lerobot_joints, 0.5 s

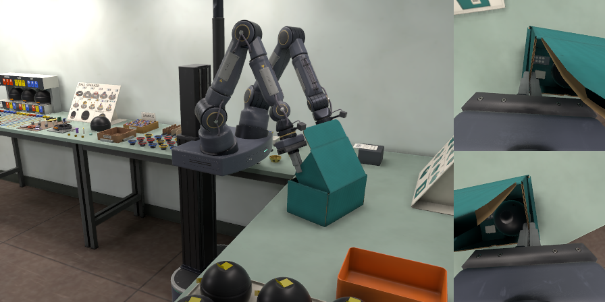R joints -49 37 -49 128 -33 4 59, 442 -192 960, 44 -11 -89, -32 -95 -4, 1. L joints -38 43 -20 109 -36 13 43, 505 32 962, 43 -12 -89, -21 -98 3, 2. Torso joints 575. Base. Camera 958 -1512 1475, -51 81 -30, 85 53 -1
{"right_j1.pos": -49.2, "right_j2.pos": 37.2, "right_j3.pos": -49.3, "right_j4.pos": 127.6, "right_j5.pos": -33.0, "right_j6.pos": 3.7, "right_j7.pos": 59.2, "right_grip.pos": 1, "left_j1.pos": -38.2, "left_j2.pos": 42.8, "left_j3.pos": -19.9, "left_j4.pos": 109.1, "left_j5.pos": -36.0, "left_j6.pos": 13.4, "left_j7.pos": 43.1, "left_grip.pos": 2, "t1.pos": 574.7, "forward.pos": 0.0, "left.pos": 0.0, "turn_left.pos": 0.0}

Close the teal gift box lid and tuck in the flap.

{"right_j1.pos": -45.9, "right_j2.pos": 35.9, "right_j3.pos": -45.7, "right_j4.pos": 126.3, "right_j5.pos": -32.8, "right_j6.pos": 7.0, "right_j7.pos": 58.1, "right_grip.pos": 0, "left_j1.pos": -35.8, "left_j2.pos": 43.0, "left_j3.pos": -17.4, "left_j4.pos": 108.4, "left_j5.pos": -35.1, "left_j6.pos": 15.1, "left_j7.pos": 41.6, "left_grip.pos": 27, "t1.pos": 574.4, "forward.pos": 0.0, "left.pos": 0.1, "turn_left.pos": 0.0}
